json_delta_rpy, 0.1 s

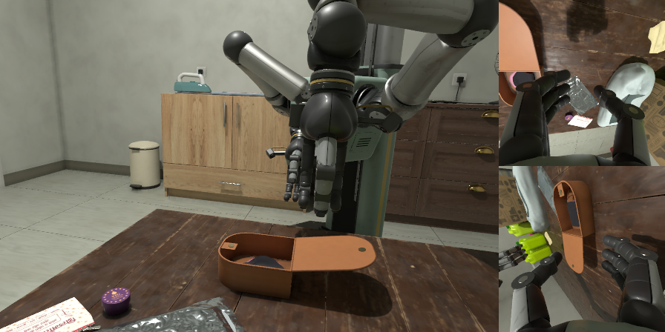R 384 213 147, 54 55 -64, -50 -40 -77, 62, tips 0 -41 145, 23 40 147, 0 39 147, -23 40 147. L 579 504 234, 15 14 -98, 66 73 21, 36, tips 0 28 145, 23 -26 146, 0 -26 147, -23 -26 147. Camera 885 809 379, -51 -83 -23, -86 52 3

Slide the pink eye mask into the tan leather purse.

{"right": {"position": {"x": -6.0, "y": 23.4, "z": 4.6}, "rotation": {"roll": 1.1, "pitch": -1.3, "yaw": 2.4}, "grip": 0.55, "thumb": {"thumb_x": 0.0, "thumb_y": -3.6, "thumb_z": 0.0}, "index": {"index_x": 0.0, "index_y": 3.6, "index_z": 0.0}, "middle": {"middle_x": 0.0, "middle_y": 3.6, "middle_z": 0.0}, "ring": {"ring_x": 0.0, "ring_y": 3.6, "ring_z": 0.0}}, "left": {"position": {"x": 0.0, "y": 2.2, "z": 1.3}}}
